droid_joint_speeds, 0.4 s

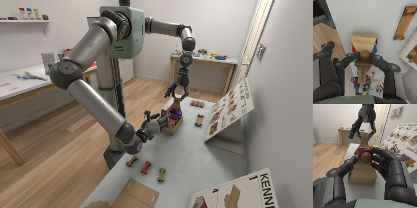R joints -28 66 -9 82 -38 73 90, 349 -368 135, 36 93 -1, 91 -35 20, 35, tips 0 -27 145, 23 24 146, 0 26 147, -23 24 147. L joints 85 -4 -100 85 -66 1 -21, 423 -170 147, -8 -24 -97, 94 -34 0, 18, tips 0 19 144, 23 -78 145, 0 -17 145, -23 -77 145. Torso joints 822. Base. Camera 421 -958 566, -15 85 -51, 98 18 2

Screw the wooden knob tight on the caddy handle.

[0.04, 0.12, -0.37, 0.02, 0.88, 0.12, -1.51, 0.72, 0.000, 0.000, 0.000, 0.000, 0.000, 0.000, 0.000, 0.000, 0.000, 0.000, 0.000, 0.000, 0.00, 0.00, 0.00, 0.00, 0.00, 0.00, 0.00, 0.98, 0.000, 0.000, 0.000, 0.000, 0.000, 0.000, 0.000, 0.000, 0.000, 0.000, 0.000, 0.000, 0.000, 0.000, 0.000, 0.000]
